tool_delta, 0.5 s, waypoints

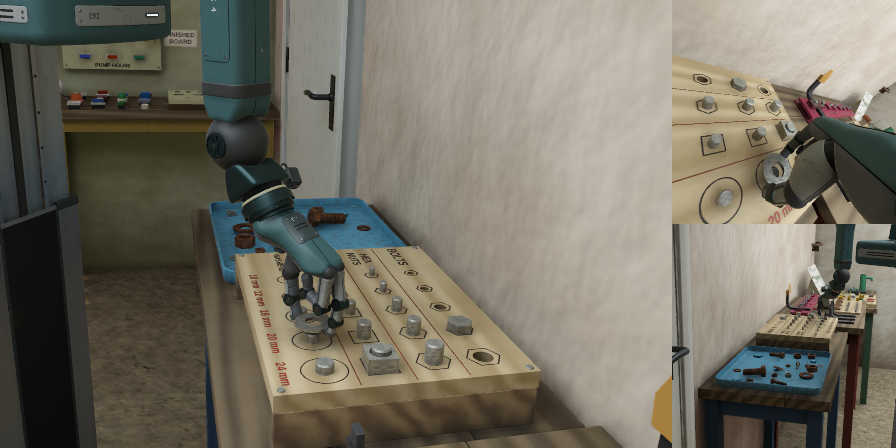R -10 381 756, 3 100 4, 75 1 -66, 27, tips 15 18 124, 16 74 125, 7 45 63. Base. Camera 486, 1 32 95, 100 -5 0

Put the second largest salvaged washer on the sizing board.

R497501506500500501485t501508499i501492499m500500500 B500500500
